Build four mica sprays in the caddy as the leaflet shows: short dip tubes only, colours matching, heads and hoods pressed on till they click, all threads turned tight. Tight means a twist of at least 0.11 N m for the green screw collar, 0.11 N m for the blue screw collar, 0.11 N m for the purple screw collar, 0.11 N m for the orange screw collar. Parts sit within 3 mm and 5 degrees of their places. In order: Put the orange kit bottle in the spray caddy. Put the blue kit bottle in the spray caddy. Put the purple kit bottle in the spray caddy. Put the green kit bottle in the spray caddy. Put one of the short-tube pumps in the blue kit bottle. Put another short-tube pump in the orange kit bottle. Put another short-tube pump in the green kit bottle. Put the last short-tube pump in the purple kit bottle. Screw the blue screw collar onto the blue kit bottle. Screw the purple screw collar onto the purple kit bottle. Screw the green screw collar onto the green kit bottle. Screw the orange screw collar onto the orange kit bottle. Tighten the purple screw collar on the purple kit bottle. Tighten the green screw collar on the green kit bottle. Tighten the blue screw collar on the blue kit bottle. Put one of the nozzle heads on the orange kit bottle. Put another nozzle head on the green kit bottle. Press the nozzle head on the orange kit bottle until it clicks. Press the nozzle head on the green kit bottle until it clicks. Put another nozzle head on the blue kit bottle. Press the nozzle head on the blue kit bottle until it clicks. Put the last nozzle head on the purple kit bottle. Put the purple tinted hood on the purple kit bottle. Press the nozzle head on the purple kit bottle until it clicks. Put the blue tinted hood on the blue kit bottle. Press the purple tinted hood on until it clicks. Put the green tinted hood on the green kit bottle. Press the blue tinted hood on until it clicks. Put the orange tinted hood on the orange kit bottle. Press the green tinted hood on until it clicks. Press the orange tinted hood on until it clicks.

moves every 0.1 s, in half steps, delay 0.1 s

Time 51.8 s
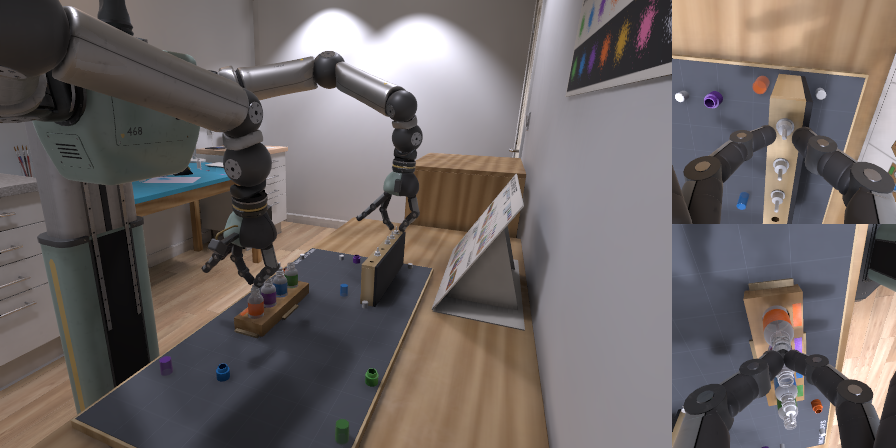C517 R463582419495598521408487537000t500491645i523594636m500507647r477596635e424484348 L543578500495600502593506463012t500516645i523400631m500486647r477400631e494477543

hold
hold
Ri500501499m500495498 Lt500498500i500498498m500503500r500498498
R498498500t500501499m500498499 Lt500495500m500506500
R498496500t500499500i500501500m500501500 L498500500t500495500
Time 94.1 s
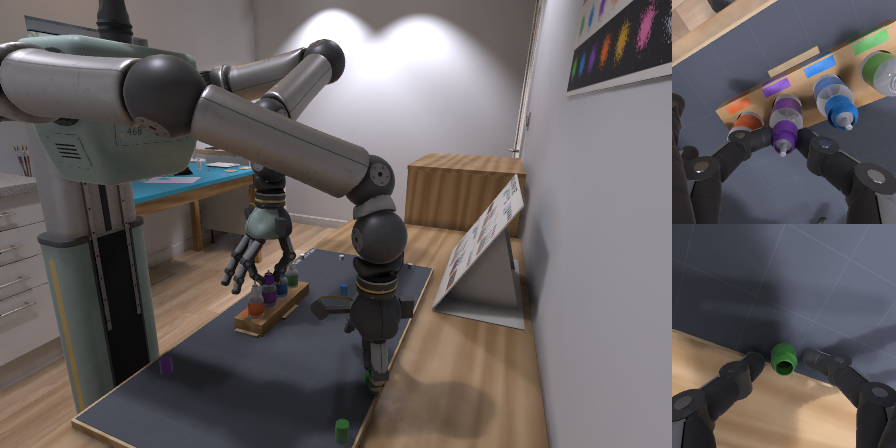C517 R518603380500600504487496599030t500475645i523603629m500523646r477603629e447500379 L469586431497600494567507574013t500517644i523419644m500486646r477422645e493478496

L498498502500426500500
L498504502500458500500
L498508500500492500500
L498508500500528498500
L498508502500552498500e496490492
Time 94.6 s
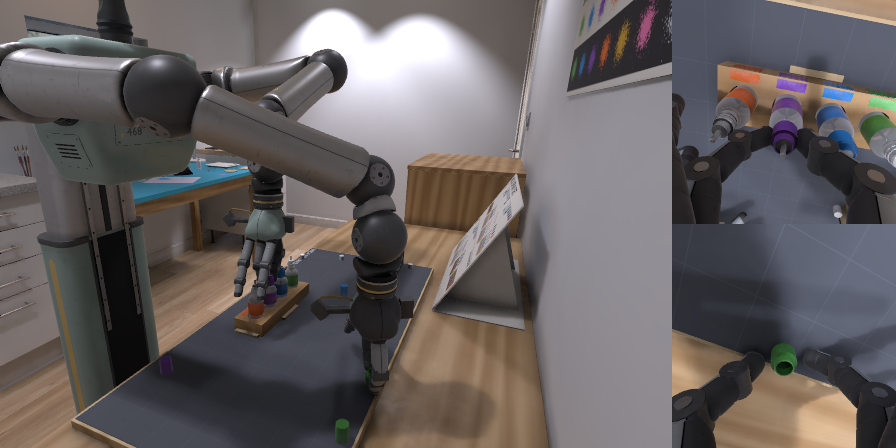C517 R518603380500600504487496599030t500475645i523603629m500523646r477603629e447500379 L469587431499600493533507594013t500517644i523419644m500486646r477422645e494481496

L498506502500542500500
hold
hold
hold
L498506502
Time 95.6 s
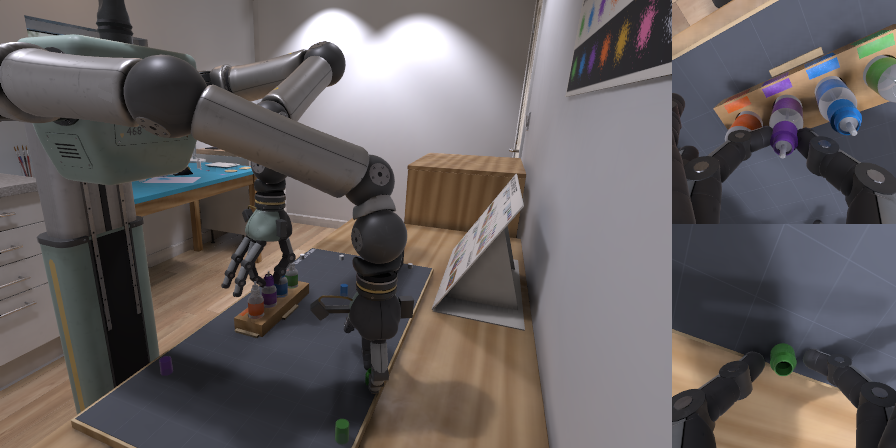C517 R518603380500600504487496599030t500475645i523603629m500523646r477603629e447500379 L468587431495600495589507544013t500517644i523419644m500486646r477422645e492475494

L496508500500610498500
L498508502500612498500
L496508502502612500500
L496508502502612500500e472474462
L496508502500614500500e468472460
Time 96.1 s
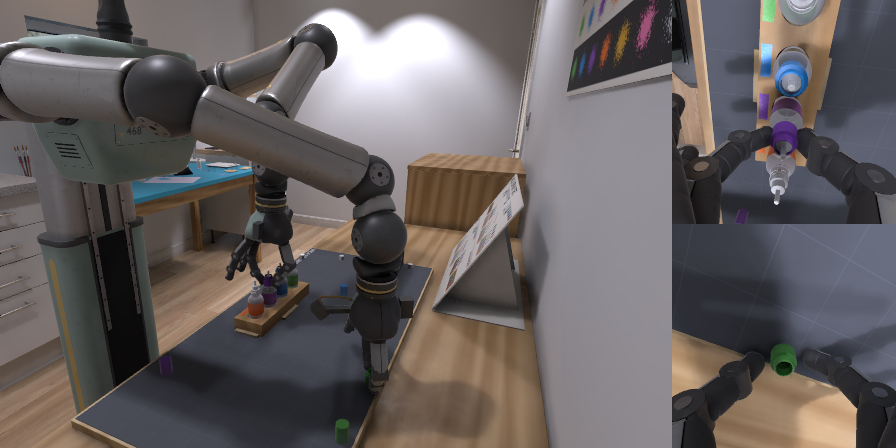C517 R517603380500600504487496599030t500475645i523603629m500523646r477603629e447500379 L468587431494600502589506455013t500517644i523419644m500486646r477422645e487469487

L496508502500604500500e472476466
L496508502500588500500e478488471
L498508502500560500500e491500484
L498508504500530500500e500508494
L498508504
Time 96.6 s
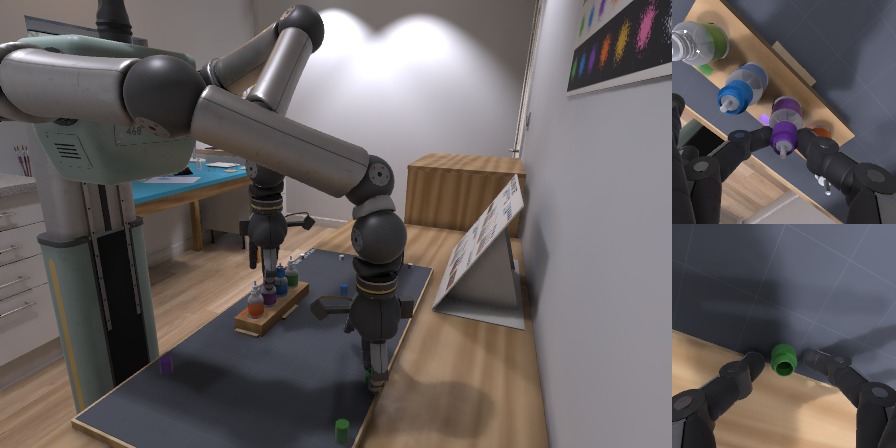C517 R517603380500600504487496599030t500475645i523603629m500523646r477603629e447500379 L468587431497600506526507404013t500517644i523419644m500486646r477422645e481463480

hold
hold
R498498500t500504500m500497500 L498504504t500485494m500525488
Rt500505500m500496500 L498500504t500499500m500501500
R498500502t500505500m500496500 L498498504t500501500m500500501
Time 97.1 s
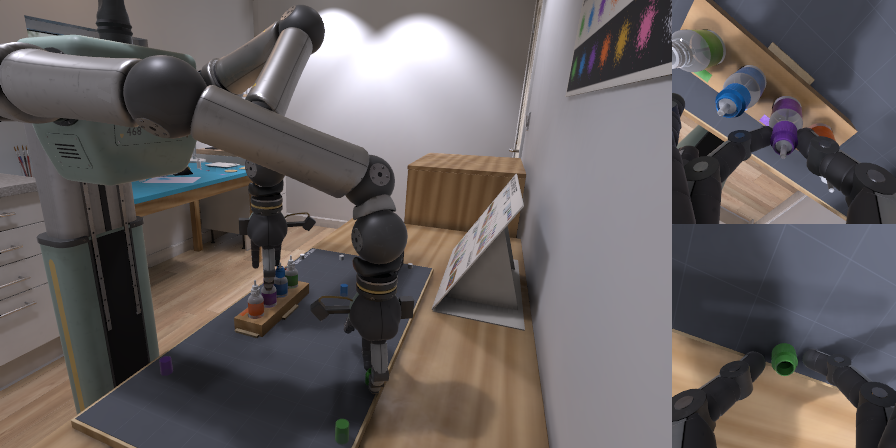C517 R518604380500600504487496599026t500478645i523603629m500521646r477603629e447500379 L468587431497600506522507403015t500517644i523419644m500485646r477422645e481463481

R498500502t500505500m500496500 L498496502m500500499
Rt500505500m500496500 L498496502t500501499m500501499
R496492502t500505500m500496500 L498492502m500500499
R496474504500498500500t500501500m500499500 L498474502t500504500i500499499m500496500r500498499
R493452510500494500500t500504498i500499501m500493497r500499501 L500454508500498500500t500507500i500489493m500493500r500488494
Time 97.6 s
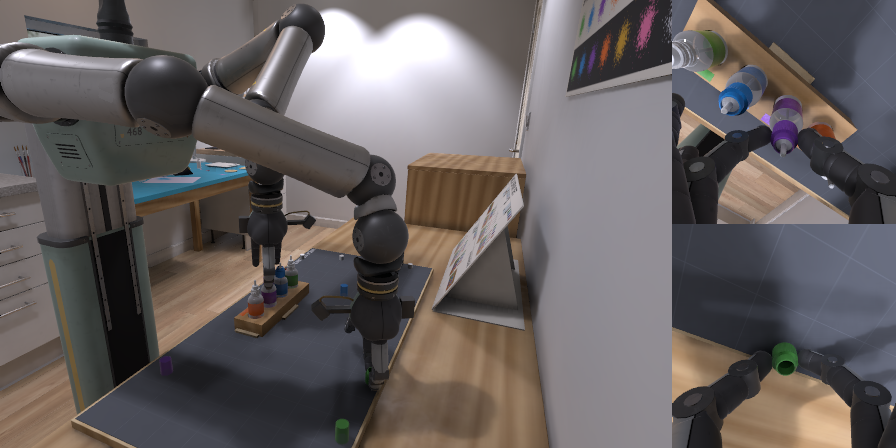C517 R518603380500600504486496599018t500482645i523603629m500518647r477603629e447500379 L468586431497600506522507403019t500520644i523419644m500483646r477422645e481462481

R480436533500476498500t500508496i500495504m500486494r500495504 L510444531500488500500i500487492r500483491
R465430560498456498500t500510495i500492506m500484493r500492506 L524442561498476498500t500503501i500487491r500484490
R453438585498436500500t500510496m500485494 L535458588498464496500i500488491m500499500r500488491e521468595
R444454601498424500500i500494505m500485495r500494505 L544476608498454496500i500491493r500492493e526484609
R438466610498416498500i500493504r500493504 L551488617498450498500i500493495r500491492e538514632
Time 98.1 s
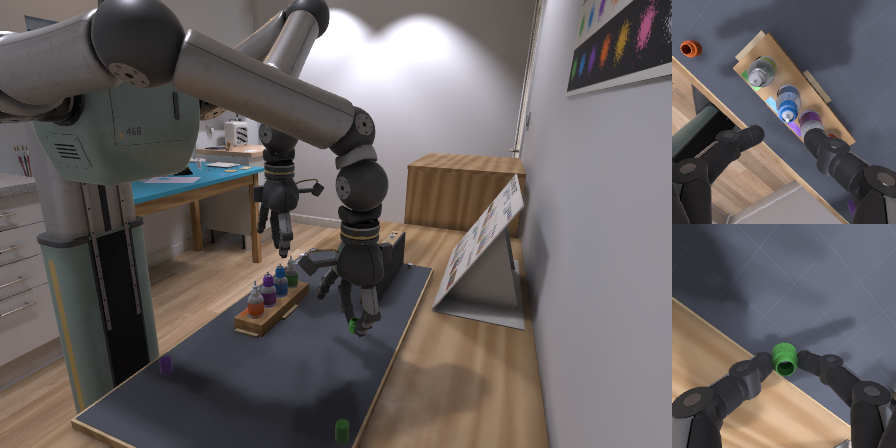C517 R510587394499600503449497586015t500483644i523595635m500516646r477595635e444485373 L474573446498600504543505410031t500525645i523403633m500477646r477405636e483452497

R436470614498412500500i500493504r500493504e502446528 L553492621498448498500e539540648
R436472614498410500500i500493504r500493504e506448542 L553496621500448498500e531556654
R434472614500410502500i500493504r500493504e509454550 L551496623500448496500r500496496e511554652
R432472614500410502500 L549498619498448496500r500496496e492554647
R434472612500412502500i500493504r500493504 L546502610498452498500e479546625
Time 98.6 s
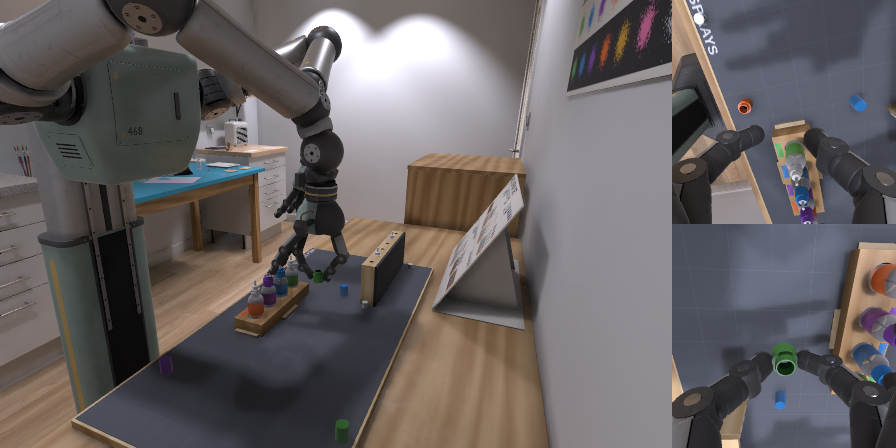C517 R493579425498600500402498519015t500483644i523585641m500516646r477585641e444469380 L489571479499600501581501441031t500525645i523398629m500477646r477400632e490461538

R436476608500414502500i500493503r500493503 L535512582500464498500r500496496
R440484600502418502500 L521516549500478498500
R452496577502436502500 L509512520
R471508548500460502500 L500502502502498500500
R485508523502480502500 L498498496
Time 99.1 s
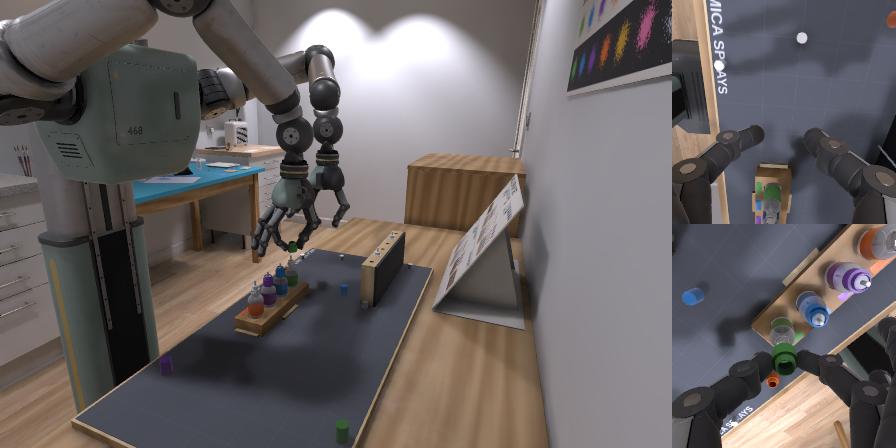C517 R478576451496600498414496450015t500483644i523577645m500516646r477577645e445461397 L496574495499600499592500462031t500525645i523398629m500477646r477400632e486470560

R494502504
hold
hold
hold
hold
L498498498
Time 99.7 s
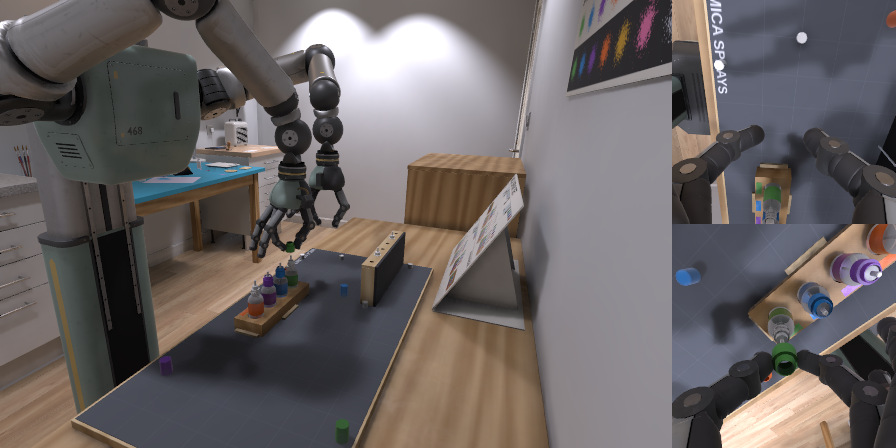C517 R477576453496600498416496445015t500483644i523577645m500516646r477577645e446461400 L496574495499600500592501462031t500525645i523398629m500477646r477400632e486470560

R500498496 L498498496
hold
hold
hold
R498510500498500500500
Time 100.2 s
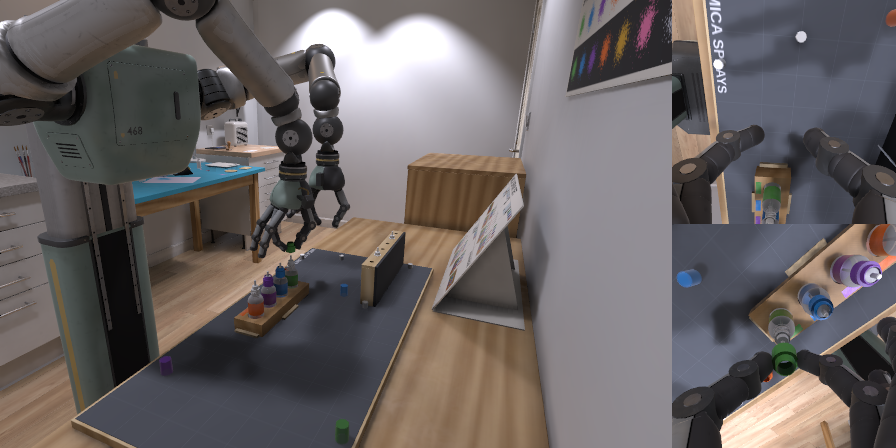C517 R477576452496600498416496445015t500483644i523577645m500516646r477577645e446461400 L496574494499600500592501461031t500525645i523398629m500477646r477400632e486470559

R498520498498500502500
R498528498
R498530498
R498528498
R498524498500500500500
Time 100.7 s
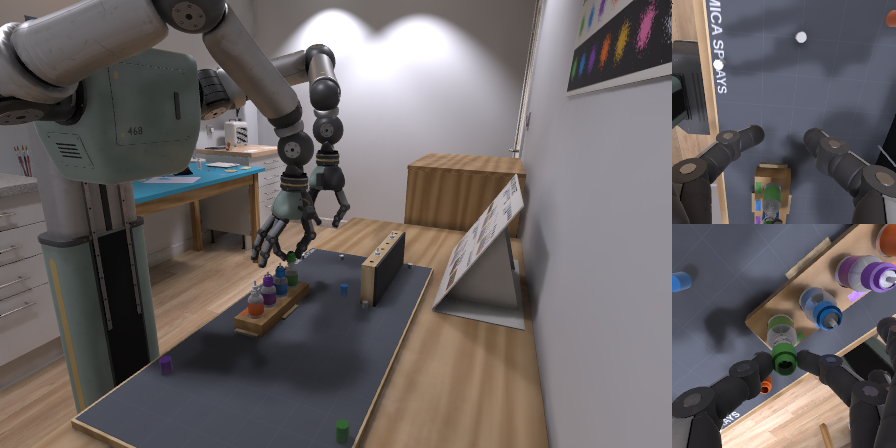C517 R477583452495600497416494446015t500483644i523577645m500516646r477577645e448465401 L496574495499600500592501461031t500525645i523398629m500477646r477400632e486470560

R496514500
hold
hold
hold
hold
R498502498t500512495i500502500m500480491r500502500
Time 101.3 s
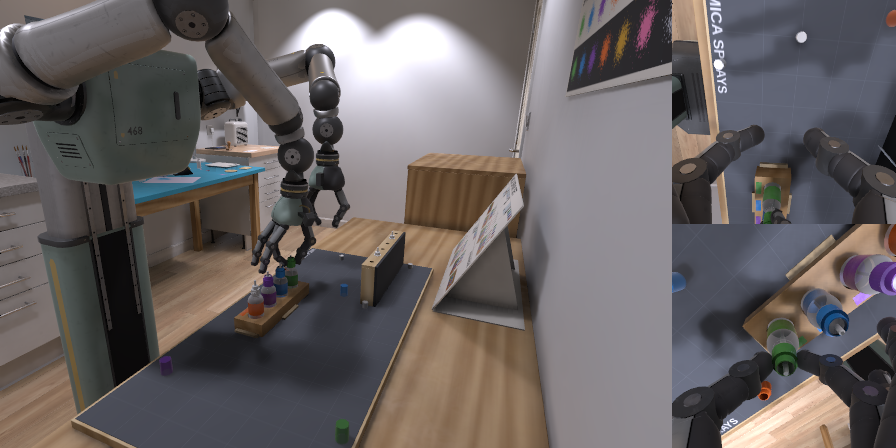C517 R477586452494600497416494445015t500483644i523577645m500516646r477577645e449467402 L496574495499600500592500461031t500525645i523398629m500477646r477400632e486470559

R498506498500506500500t500522490i500504499m500467482r500504499
R498508498500530500500t500529484i500503499m500458472r500502499
R498508496500558500500i500499500e505522486
R500506496500584502500r500498501
R500506496500602502500
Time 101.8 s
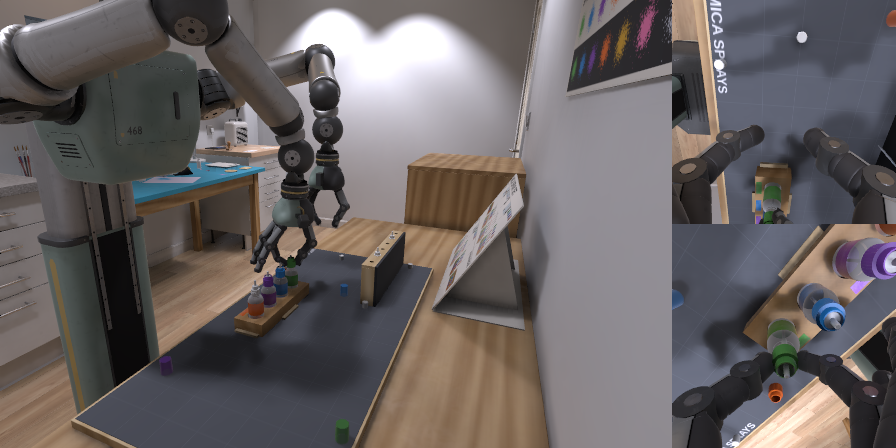C517 R477586452494600499406494465013t500485644i523580644m500516645r477580644e449470400 L496574495499600500592500461031t500525645i523398629m500477646r477400632e486470559

R498506494500608502500t500527485
R496506494500608500500
R496506494498610500500e500538472
R498506494498610502500
R498506496500610502500
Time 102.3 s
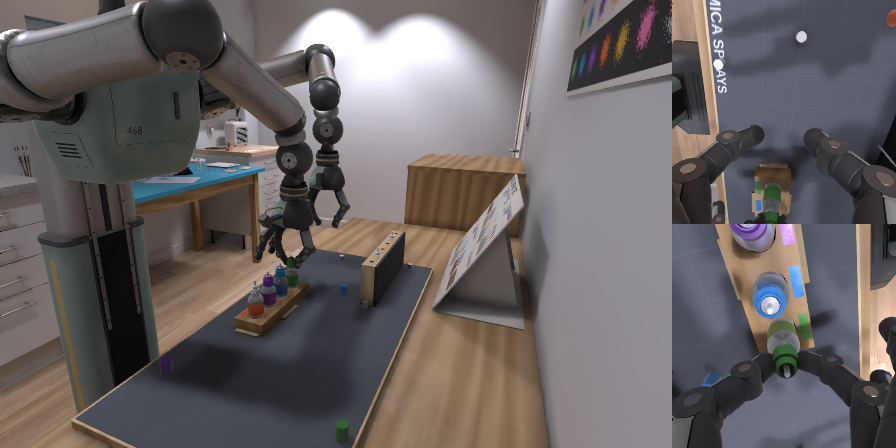C517 R478586452496600505426494567013t500485643i523578645m500516645r477578645e450481389 L496574495499600500592500461031t500525645i523398629m500477646r477400632e486470560

R496506494500610502500e497532474
R496506494500608500500
R496506494500610500500
R496506496500610502500
R496506496500610502500e502508504
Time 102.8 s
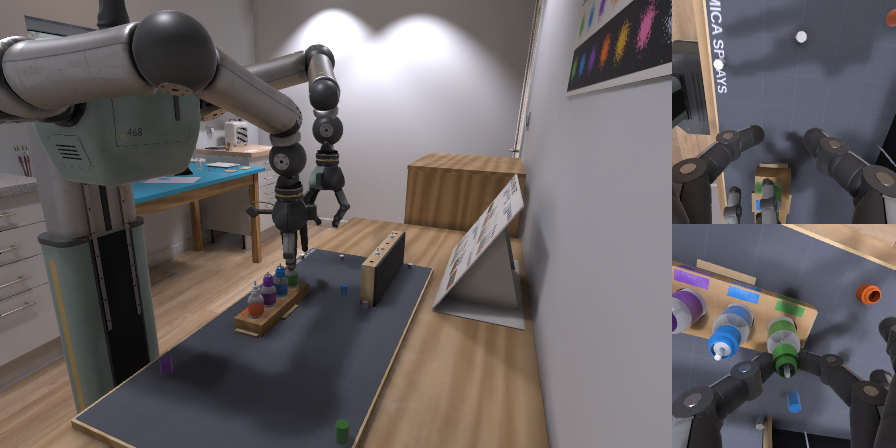C517 R477586452502600506519493598013t500485643i523578645m500516645r477578645e449489383 L496574495500600500592500461031t500525645i523398629m500477646r477400632e486470560

R496506496498610502500e505498512
R496506498498606502500e505492514
R496506498500594500500e503494510
R496506496500574500500
R496500496500544500500
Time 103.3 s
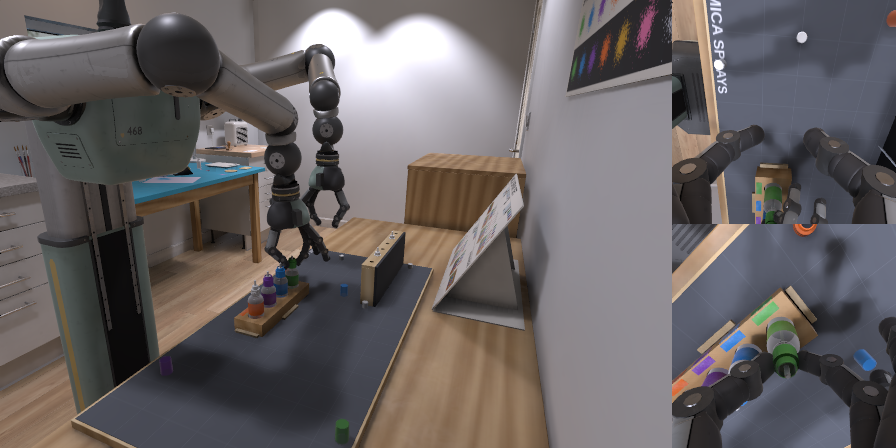C517 R477587452506600503587494548013t500485643i523578645m500516645r477578645e450487385 L496575495499600500592501461031t500525645i523398629m500477646r477400632e486470560

R498494496500510500500
R498494498500474500500
R498494500500442500500
R498496498500416498500e498480502
R498498498500400498500
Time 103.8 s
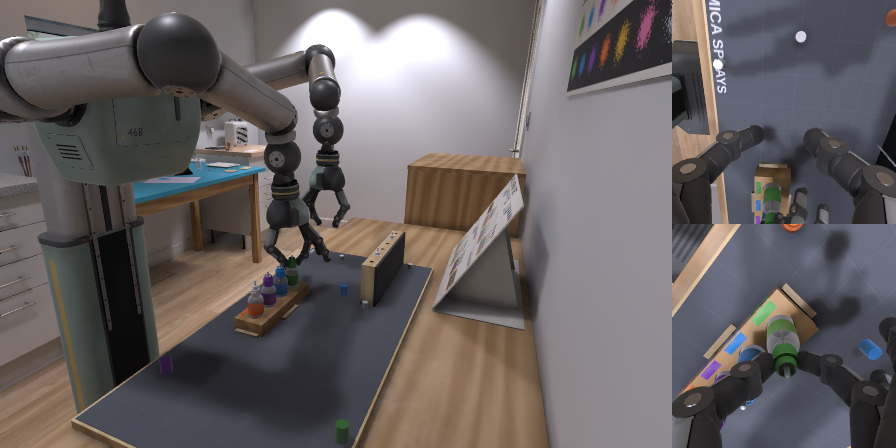C517 R477586451505600503586494551013t500485643i523578645m500516645r477578645e449487385 L496574494499600500592501461031t500525645i523398629m500477646r477400632e486470560

R498498500500394498500
R500498500500392500500e499472510
R500498500500392500500
R498498500500392498500
R498498500500392498500
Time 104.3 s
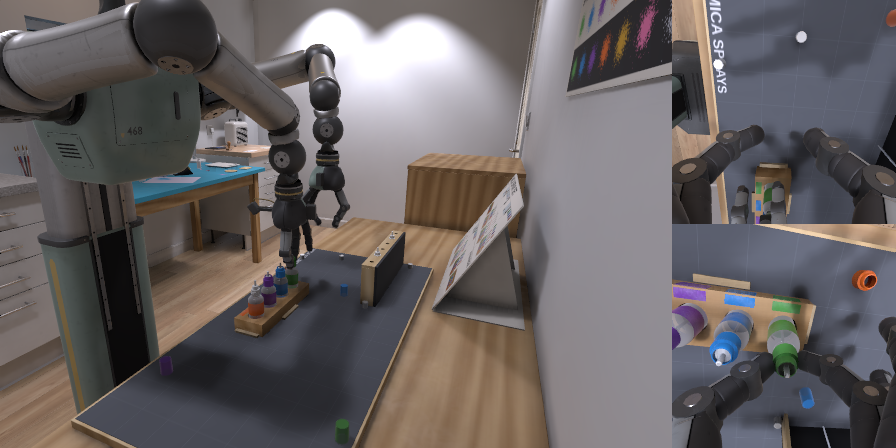C517 R477586452500600506494494600013t500485643i523578645m500516645r477578645e449478387 L496574495499600500592501461031t500525645i523398629m500477646r477400632e486470560

R500498500500394498500
R498498500500392500500
R498498500500392500500
R498498502500394498500
R496498502502392498500e498468542
